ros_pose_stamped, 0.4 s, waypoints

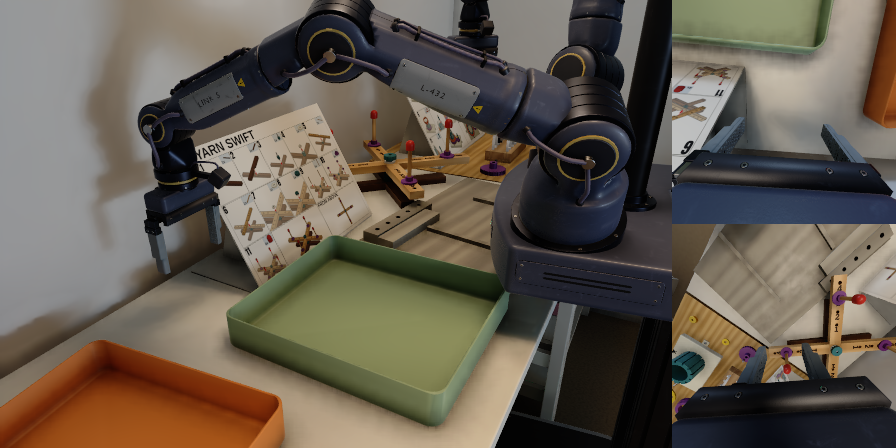R 311 -382 282, 0 0 -100, 82 57 0, 50. L 643 312 122, -1 0 -100, 15 99 0, 110. Base. Camera 83 946 540, 37 -83 -42, -92 -39 -3
right_pose: {position: {x: 0.3112, y: -0.3818, z: 0.2824}, orientation: {x: -0.463, y: -0.886, z: -0.001, w: 0.001}}
right_gripper: {position: 0.0499}
left_pose: {position: {x: 0.6428, y: 0.3116, z: 0.1218}, orientation: {x: -0.076, y: -0.997, z: 0.001, w: 0.003}}
left_gripper: {position: 0.1100}
base: {forward: 0.0000, left: 0.0000, turn_left: 0.000}

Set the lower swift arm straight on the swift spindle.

right_pose: {position: {x: 0.3111, y: -0.3819, z: 0.2824}, orientation: {x: -0.463, y: -0.886, z: -0.001, w: 0.001}}
left_pose: {position: {x: 0.6439, y: 0.3087, z: 0.1144}, orientation: {x: -0.076, y: -0.997, z: 0.000, w: 0.000}}
